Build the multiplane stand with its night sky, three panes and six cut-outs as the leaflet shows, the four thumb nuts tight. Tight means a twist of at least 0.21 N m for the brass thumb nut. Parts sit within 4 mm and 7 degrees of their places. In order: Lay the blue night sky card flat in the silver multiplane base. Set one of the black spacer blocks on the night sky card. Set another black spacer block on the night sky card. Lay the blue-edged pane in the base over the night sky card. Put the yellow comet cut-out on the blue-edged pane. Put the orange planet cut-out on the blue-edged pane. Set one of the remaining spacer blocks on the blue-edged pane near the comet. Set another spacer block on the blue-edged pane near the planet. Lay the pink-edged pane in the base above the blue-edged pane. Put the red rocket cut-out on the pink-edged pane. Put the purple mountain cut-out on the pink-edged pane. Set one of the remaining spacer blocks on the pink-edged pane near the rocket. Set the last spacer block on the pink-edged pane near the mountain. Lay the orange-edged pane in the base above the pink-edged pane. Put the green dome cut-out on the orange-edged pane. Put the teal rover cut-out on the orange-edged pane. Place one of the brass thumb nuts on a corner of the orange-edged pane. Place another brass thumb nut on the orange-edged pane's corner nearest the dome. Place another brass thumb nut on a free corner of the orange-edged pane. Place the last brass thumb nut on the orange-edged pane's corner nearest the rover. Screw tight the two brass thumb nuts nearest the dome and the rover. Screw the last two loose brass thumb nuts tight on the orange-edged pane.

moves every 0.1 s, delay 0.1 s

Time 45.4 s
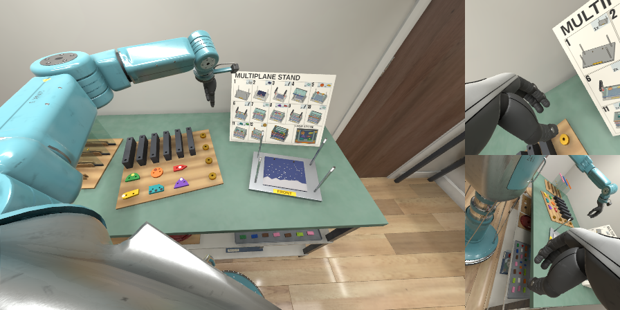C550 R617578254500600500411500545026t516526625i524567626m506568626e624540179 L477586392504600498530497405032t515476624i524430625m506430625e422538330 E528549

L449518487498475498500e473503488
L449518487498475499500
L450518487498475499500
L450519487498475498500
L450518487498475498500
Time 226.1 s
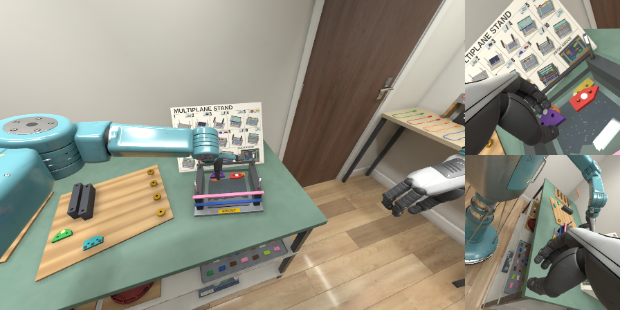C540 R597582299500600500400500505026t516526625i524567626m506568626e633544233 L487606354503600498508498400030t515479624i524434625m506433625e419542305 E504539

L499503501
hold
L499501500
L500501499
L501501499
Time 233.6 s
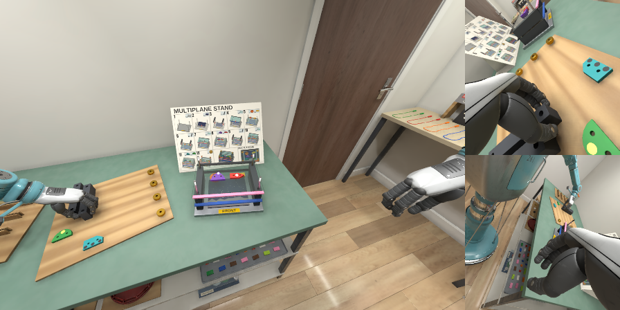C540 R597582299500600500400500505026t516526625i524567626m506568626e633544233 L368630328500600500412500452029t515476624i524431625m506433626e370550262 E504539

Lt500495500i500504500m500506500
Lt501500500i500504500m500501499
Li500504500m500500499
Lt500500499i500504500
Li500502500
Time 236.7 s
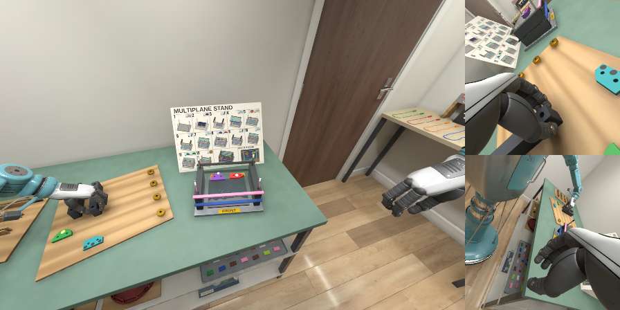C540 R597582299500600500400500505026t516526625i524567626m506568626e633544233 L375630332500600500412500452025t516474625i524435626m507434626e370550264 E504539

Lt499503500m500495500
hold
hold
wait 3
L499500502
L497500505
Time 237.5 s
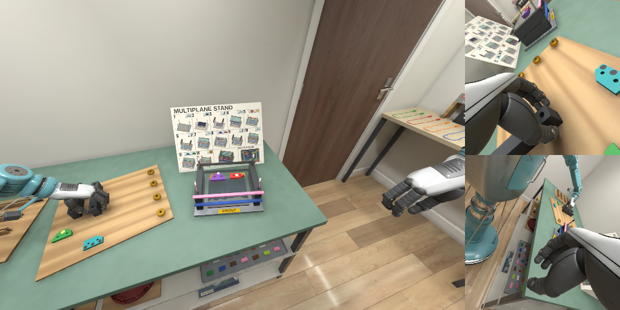C540 R597582299500600500400500505026t516526625i524567626m506568626e633544233 L375630333500600500412500452037t515479625i524428626m507427626e370550264 E504539

L494500509
L491500513
L491500514
L493501511
L495500506500499500500e505508508
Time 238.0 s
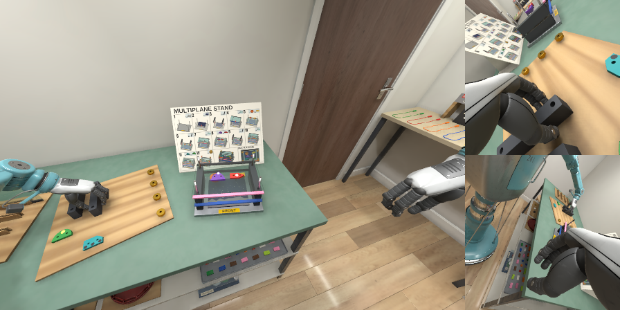C540 R597582299500600500400500505026t516526625i524567626m506568626e633544233 L371630338500600500412500452037t515479625i524428626m507427626e374553270 E504539

hold
L499500500
hold
hold
Lt500493500i499506500m500506500
hold
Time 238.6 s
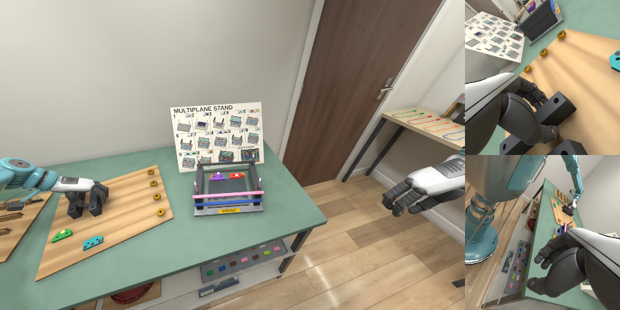C540 R597582299500600500400500505026t516526625i524567626m506568626e633544233 L370630339500600500413500451037t515479625i524428626m507427626e376555272 E504539

Lt500493500i500506500m500506500
Lt500494500i500506500m500506500
Lt500495500i500506500m500506500
Lt500500499i500502500m500503500
Lt501492497i499504498m499503498
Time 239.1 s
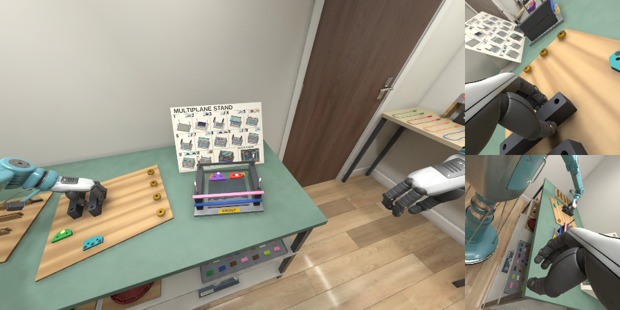C540 R597582299500600500400500505026t516526625i524567626m506568626e633544233 L370630339500600500413500451021t515472625i524436626m507436626e376555272 E504539

Lt502483494i499507497m499506496
Lt502477493i499510497m499509496
Li499510497m500509496
Lt502480494
Li498511497m500510496
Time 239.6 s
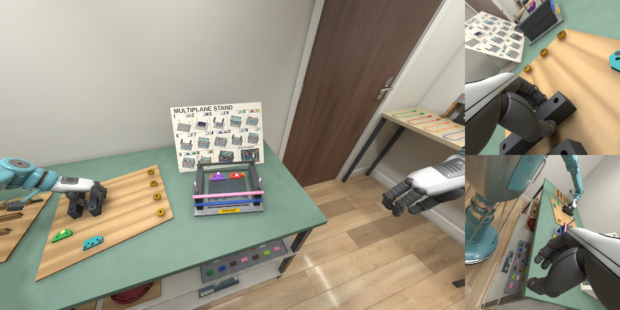C540 R597582299500600500400500505026t516526625i524567626m506568626e633544233 L370630339500600500413500451019t515470624i524436625m507436625e376555272 E504539

hold
hold
L500493500
L501485500
L502478500
L506475501500501500500
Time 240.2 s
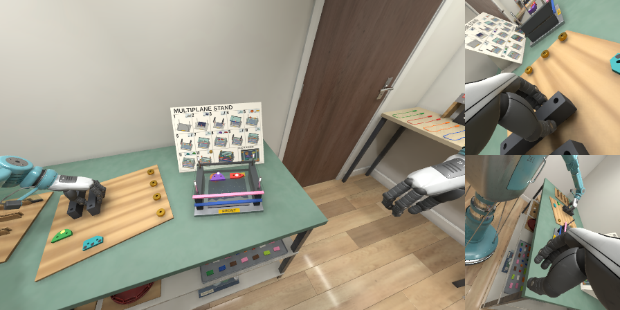C540 R597582299500600500400500505026t516526625i524567626m506568626e633544233 L371627339500600500413500451019t515470624i524436626m507436625e375553271 E504539

L516473502500502500500
L527473503500502500500
L538473503500503500500
L545473504500504500500
L548474505500504500500
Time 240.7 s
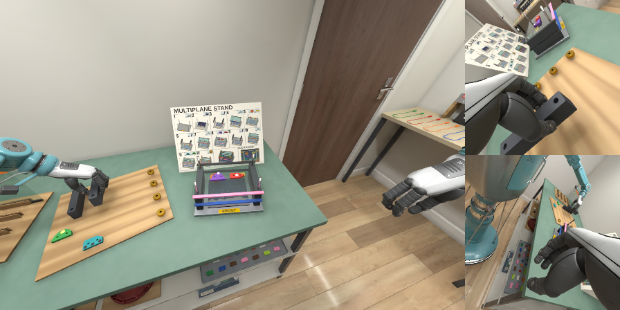C540 R597582299500600500400500505026t516526625i524567626m506568626e633544233 L382613340499600500411500454019t515470624i524436626m507436625e371546265 E504539

L549475505500504500500
L549476505500504500500
L550477506500504499500
L551479506500504499500
L550482506500504500500
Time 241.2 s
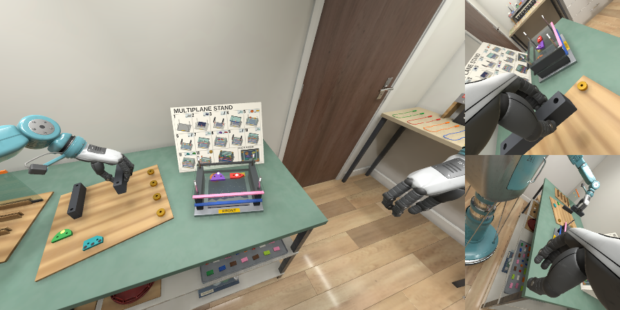C540 R597582299500600500400500505026t516526625i524567626m506568626e633544233 L408600343499600500408499461019t515470624i524436626m507436625e372543267 E504539

L551484507500504500500
L552486508500504499500e515493523
L552487508501504499500e517492524
L552489508501504499500e520492525
L553491508501504499500e523493526
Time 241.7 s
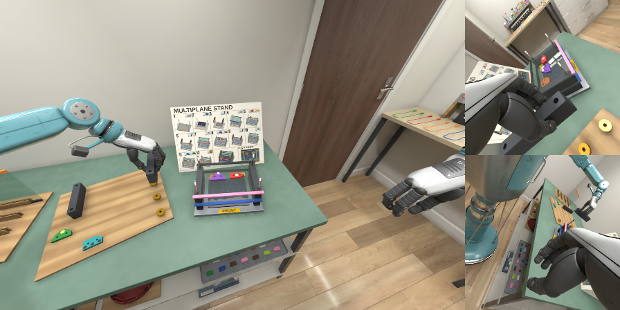C540 R597581299500600500400500505026t516526625i524567626m506568626e633544233 L436591346499600500405499468019t515470624i524436626m507436625e379539279 E504539

L554493508501503499500e526494527
L554495508500503499500e529496527
L554495507500504499500e531495525
L554496504501505499500
L554497502501505500500
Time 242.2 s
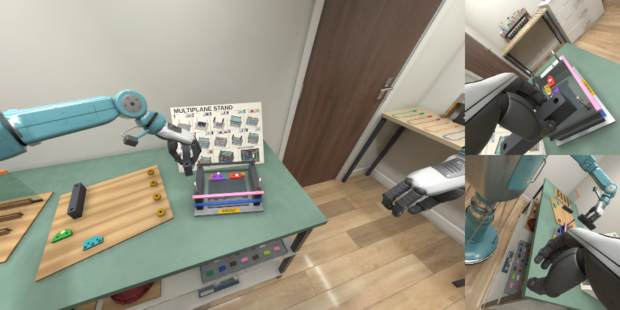C540 R597582299500600500400500505026t516526625i524567626m506568626e633544233 L466588350501600500403501475019t515470624i524436626m507436625e394536293 E504539

L554499501500505500500
L555500501500505499500e538498518
L555501499501505499500
L554501497501505500500
L554502496500505500500
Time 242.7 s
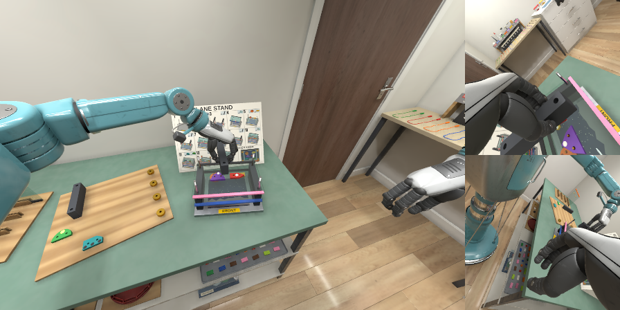C540 R597582299500600500400500505026t516526625i524567626m506568626e633544233 L495588350501600501401501484019t515470624i524436626m507436625e415535304 E504539

L553503496500505500500e547502509
L546502497501505499500e541501505
L535500498501504499500
L518501498
hold
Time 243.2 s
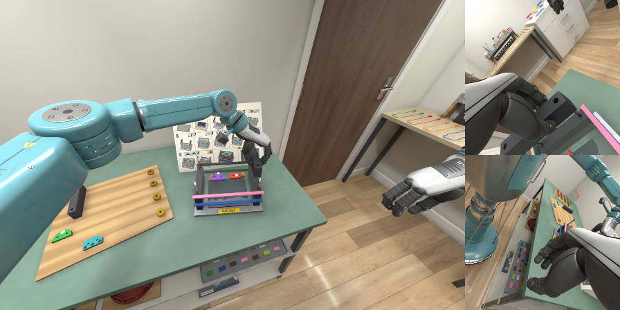C540 R597582299500600500400500505026t516526625i524567626m506568626e633544233 L521589348501600501400501493019t515470624i524436626m507436625e438537308 E504539

L500500501
hold
L500499500
hold
hold
hold
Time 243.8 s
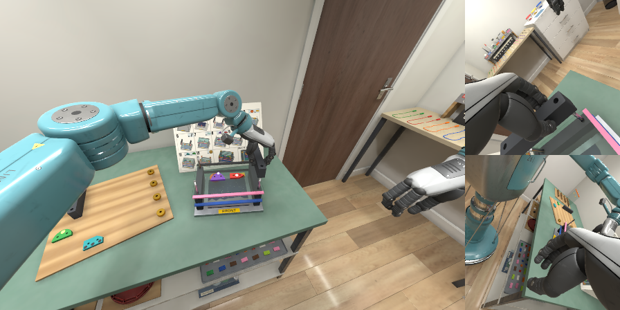C540 R597582299500600500400500505026t516526625i524567626m506568626e633544233 L522589348502600501400502493019t515470624i524436626m507436625e439538308 E504539

L499499500
hold
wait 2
L502503500
L503506500501500501500
L502507501
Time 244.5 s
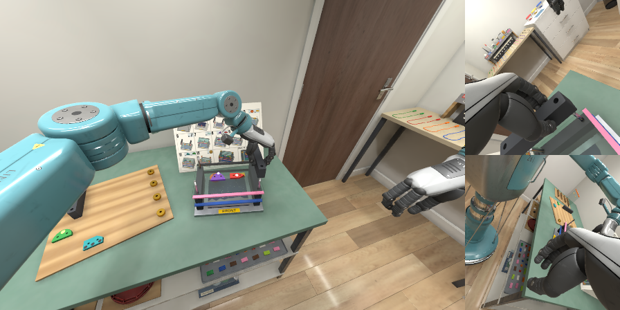C540 R597582299500600500400500505026t516526625i524567626m506568626e633544233 L523590348502600501400502493019t515470624i524436626m507436625e439538308 E504539

L500504501501500500500
L500502500
L500501499
L501502499
hold
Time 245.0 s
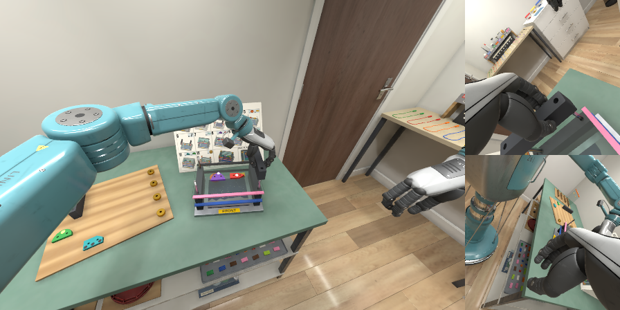C540 R597582299500600500400500505026t516526625i524567626m506568626e633544233 L523592348501600502400501493019t515470624i524436626m507436625e440539308 E504539

L500501501
L499501501
L500503500
L500505500
L500505500
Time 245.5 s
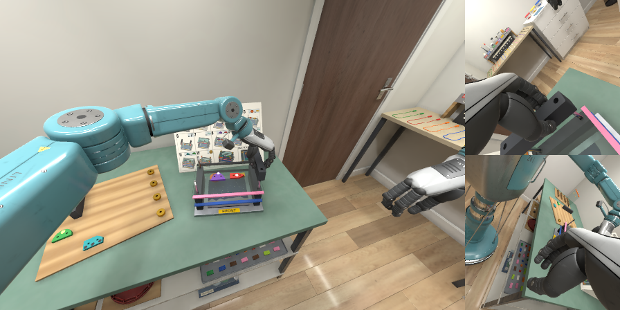C540 R597582299500600500400500505026t516526625i524567626m506568626e633544233 L523593348501600502400501493019t515470624i524436626m507436625e440539308 E504539

L500504500
hold
L500501499
hold
hold
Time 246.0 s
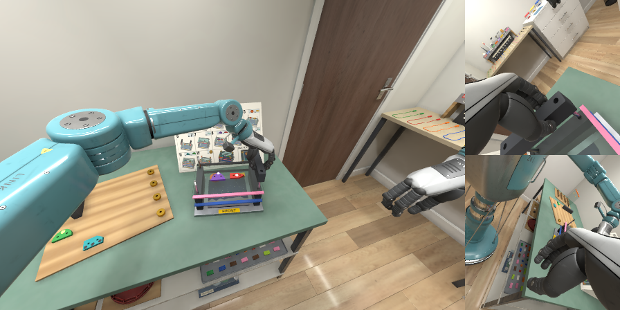C540 R597582299500600500400500505026t516526625i524567626m506568626e633544233 L523595348501600502400501493019t515470624i524436626m507436625e440541308 E504539

L500500500
L500501500
L500502501500500499500
L499503501
L499502500
L500501499
